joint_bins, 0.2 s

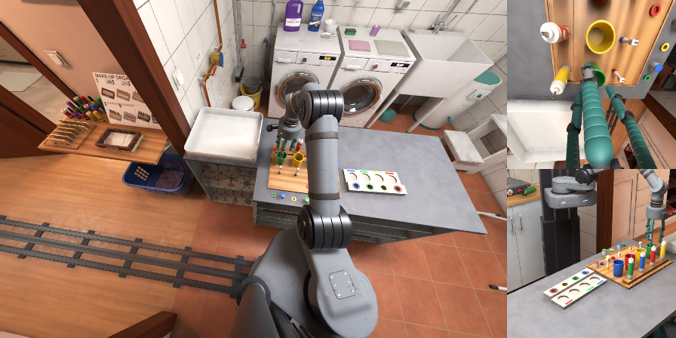R joints -47 10 53 81 -14 55 37, 521 382 116, 0 0 -100, -26 -97 0, 65. Torso joints 822. Base. Camera -5 207 839, 41 29 -87, 57 -82 0

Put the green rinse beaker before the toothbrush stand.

127 128 128 130 129 125 129 130 128 128 128 128
